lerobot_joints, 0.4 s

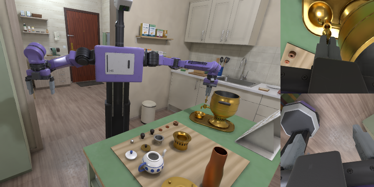R joints 142 115 55 132 -35 -149 83, 319 -430 285, 0 0 -100, 0 -100 0, 94. L joints 104 126 81 98 -60 -114 147, 210 677 219, 0 0 -100, 69 73 0, 5. Torso joints 837. Base. Camera 1160 -67 578, -92 20 -34, 19 98 6
{"right_j1.pos": 142.2, "right_j2.pos": 114.8, "right_j3.pos": 54.9, "right_j4.pos": 131.6, "right_j5.pos": -34.6, "right_j6.pos": -149.2, "right_j7.pos": 83.4, "right_grip.pos": 100, "left_j1.pos": 103.5, "left_j2.pos": 126.4, "left_j3.pos": 81.0, "left_j4.pos": 98.4, "left_j5.pos": -60.0, "left_j6.pos": -113.9, "left_j7.pos": 146.8, "left_grip.pos": 6, "t1.pos": 837.4, "forward.pos": 0.0, "left.pos": 0.0, "turn_left.pos": 0.0}

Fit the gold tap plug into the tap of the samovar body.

{"right_j1.pos": 142.3, "right_j2.pos": 114.9, "right_j3.pos": 54.6, "right_j4.pos": 131.6, "right_j5.pos": -34.9, "right_j6.pos": -149.1, "right_j7.pos": 83.2, "right_grip.pos": 100, "left_j1.pos": 105.7, "left_j2.pos": 126.7, "left_j3.pos": 79.0, "left_j4.pos": 98.6, "left_j5.pos": -61.6, "left_j6.pos": -113.6, "left_j7.pos": 146.6, "left_grip.pos": 0, "t1.pos": 838.3, "forward.pos": 0.0, "left.pos": 0.0, "turn_left.pos": 0.0}
